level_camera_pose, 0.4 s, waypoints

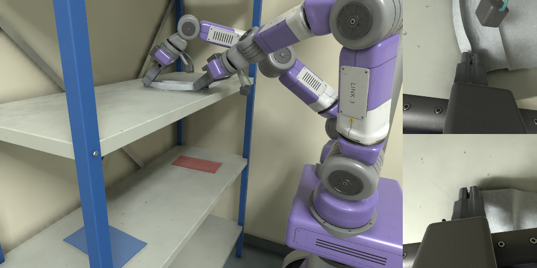R -180 137 951, -63 77 11, 15 -2 99, 3. L -5 137 874, -64 56 53, 63 -3 78, 2. Camera 1179, 1 32 95, 100 -2 0
R455534488437577511515498599003 L499534468436556553563497578002

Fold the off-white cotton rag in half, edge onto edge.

R455532488437577510515499599005 L499532469436557552563499578000
